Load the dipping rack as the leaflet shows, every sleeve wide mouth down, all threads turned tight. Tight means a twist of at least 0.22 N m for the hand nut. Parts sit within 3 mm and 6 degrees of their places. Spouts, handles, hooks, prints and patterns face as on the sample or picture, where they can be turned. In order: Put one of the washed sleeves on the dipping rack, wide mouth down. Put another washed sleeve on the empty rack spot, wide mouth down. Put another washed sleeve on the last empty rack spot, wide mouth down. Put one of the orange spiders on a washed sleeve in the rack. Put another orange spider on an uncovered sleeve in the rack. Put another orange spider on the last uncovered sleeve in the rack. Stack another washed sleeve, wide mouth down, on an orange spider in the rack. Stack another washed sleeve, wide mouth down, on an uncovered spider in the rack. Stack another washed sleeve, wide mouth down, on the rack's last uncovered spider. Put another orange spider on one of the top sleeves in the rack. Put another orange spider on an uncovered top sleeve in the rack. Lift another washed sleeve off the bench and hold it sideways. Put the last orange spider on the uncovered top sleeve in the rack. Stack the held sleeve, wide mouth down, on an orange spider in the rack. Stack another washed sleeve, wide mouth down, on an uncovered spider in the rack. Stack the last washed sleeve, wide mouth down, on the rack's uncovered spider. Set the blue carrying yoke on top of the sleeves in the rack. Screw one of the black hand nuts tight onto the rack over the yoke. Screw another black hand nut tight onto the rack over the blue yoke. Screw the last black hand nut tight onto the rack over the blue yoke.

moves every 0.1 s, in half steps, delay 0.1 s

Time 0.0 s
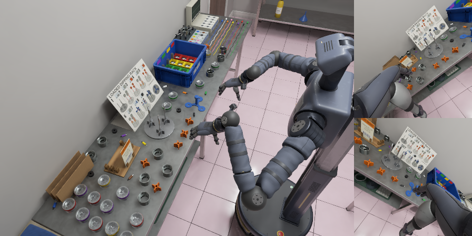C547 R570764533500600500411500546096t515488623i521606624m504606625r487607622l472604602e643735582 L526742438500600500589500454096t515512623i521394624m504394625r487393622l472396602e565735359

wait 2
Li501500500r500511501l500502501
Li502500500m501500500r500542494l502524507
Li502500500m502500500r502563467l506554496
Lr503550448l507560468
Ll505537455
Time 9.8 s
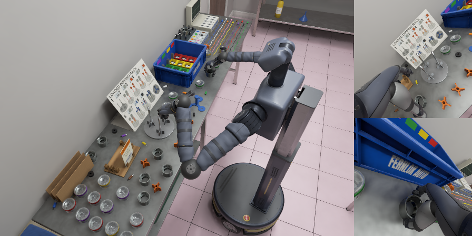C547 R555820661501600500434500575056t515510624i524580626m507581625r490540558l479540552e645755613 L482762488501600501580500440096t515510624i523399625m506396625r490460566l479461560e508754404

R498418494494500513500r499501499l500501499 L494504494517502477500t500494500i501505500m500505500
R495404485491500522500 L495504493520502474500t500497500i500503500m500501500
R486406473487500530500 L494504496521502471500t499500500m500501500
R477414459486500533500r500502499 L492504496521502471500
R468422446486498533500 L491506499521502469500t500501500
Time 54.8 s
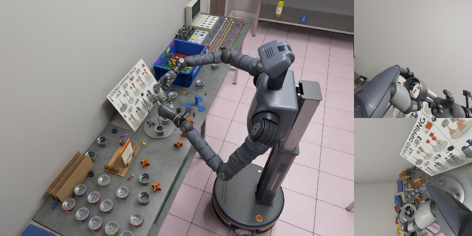C547 R470750542488477403423563495079t515500625i524594626m507594626r490540566l479539560e574749606 L472752522480496598591537520056t514492624i524421625m506421625r490457556l478459551e554799430

R497498491490502497500e497516492 L502488510
R499498496 L501494502504500501500
hold
hold
hold
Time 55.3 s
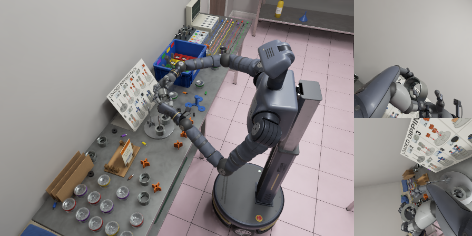C547 R469749540486472405424564492079t515500625i524594626m507594626r490540566l479539560e574752605 L472750524481489598590536522056t516492625i523420625m506421625r490457556l478459551e555800433

R502500499
R505500490
R511502471501502502500
R514502457t500504500i500497500m500496500
R513504453
R510504458
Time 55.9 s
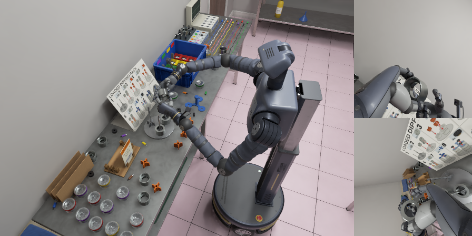C547 R471750532486472405423564493074t516502625i524592626m506591626r490540566l479539560e574752605 L472750524481489598590536522056t516492625i523420625m506421625r490457556l478459551e555800433

R507502466t500502500i500501500
R505502479t500508500i500497500m500496499r500500499l500500498 Lt502466494m500517495
R503500490t499501500i500501500m500499500r500500501l500499500
Rt499498500i500499500m500501500r500500501
Rl500500501
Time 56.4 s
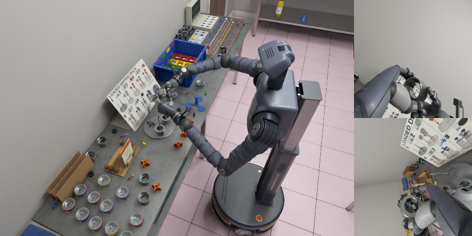C547 R472750527486472405423564493070t515505625i524591626m506589625r490540566l479538560e573752604 L472750524481489598590536522056t515492624i523421625m506421625r490457556l478459551e555800433

Rt500509500i500493500m500491500
Ri500490500m500488500
Rt500510500i500491500m500488500
Rt500498500m500499500
Rt501511499i500499499m500495498r500500498l500500499
Rt501524496i499493499m499489497r500500497l501500497
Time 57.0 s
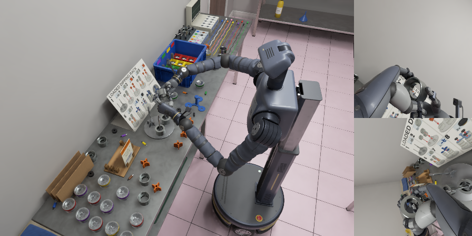C547 R472750527486472405423564493060t515509625i524583626m507584626r490540566l479539560e573752604 L472750524481489598590537522056t515492624i523421625m506421625r490457556l478459551e555800433

Rt502533493i499488499m499484496r500500497
Rt502530494r500500497l501501497
Rt502532493i499484498m500480496r500500497
Rr500500497l500500498
Rr500500497l500500498
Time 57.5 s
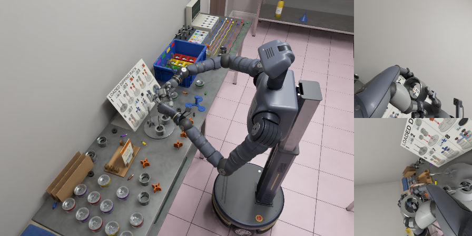C547 R472750527486472405423563493056t515512624i524583626m506584625r490540562l479540556e573752604 L472750524481489598591536522056t515492624i523421625m506421625r490457556l478459551e555800433

hold
Rr500501497l500501498
Lt502482499i499508499m500509498
Lt500499500i500501500m500501500
Rt503533493r499501499l500501498 Lt500501500i500498500m500499500
